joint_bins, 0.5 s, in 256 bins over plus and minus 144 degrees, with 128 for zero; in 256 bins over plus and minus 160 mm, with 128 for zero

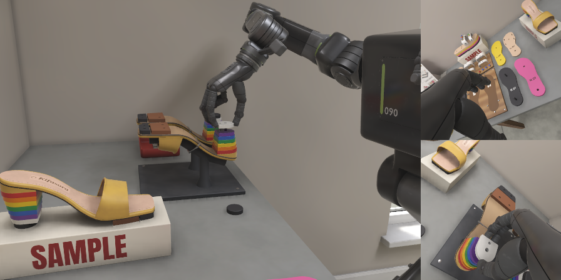R joints 141 60 -122 137 72 -73 84, 407 -218 166, 0 0 -100, 100 -9 0, 36, tips 15 20 124, 23 70 126, 6 70 126, -10 43 56, -22 42 51. L joints 120 71 -58 133 100 -107 63, 325 264 315, 0 0 -100, -100 0 0, 96, tips 15 12 123, 21 -106 124, 4 -106 125, -13 -107 122, -28 -104 102. Torso joints 216. Base. Camera 708 534 343, -32 -91 -27, -94 33 1

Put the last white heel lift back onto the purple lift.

127 128 128 128 127 128 129 56 128 128 128 128 128 128 128 128 128 128 128 128 128 128 128 128 128 128 128 128 128 128 255 128 128 128 128 128 128 128 128 128 128 128 128 128 128 128 128 128 128 128
